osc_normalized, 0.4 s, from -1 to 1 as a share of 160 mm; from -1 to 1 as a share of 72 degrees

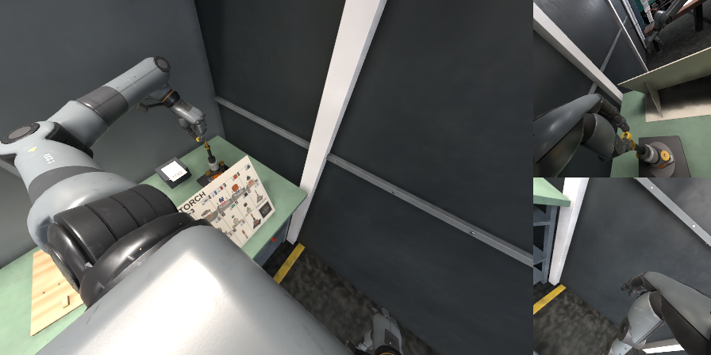R 289 -200 833, 0 1 -100, 100 0 0, 96, tips 17 -13 122, 29 106 123, 6 107 125, -18 107 121. L 364 612 1098, 0 1 -100, -49 87 1, 1, tips 16 -34 124, 25 -60 125, 6 -44 68, -13 -41 61. Base. Head 40 52. Camera 111 49 1543, 47 40 -78, 64 -77 0

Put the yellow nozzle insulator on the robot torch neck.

[0.000, 0.000, 0.000, 0.000, 0.000, 0.000, -1.00, 0.000, 0.000, 0.000, 0.000, 0.000, 0.000, 0.000, 0.000, 0.000, 0.000, 0.000, 0.000, 0.000, 0.000, 0.000, 0.000, 0.000, 0.000, 1.00, 0.000, 0.000, 0.000, 0.000, 0.000, 0.000, 0.000, 0.000, 0.000, 0.000, 0.000, 0.000, 0.255, 0.000, 0.000, 0.000, 0.000]
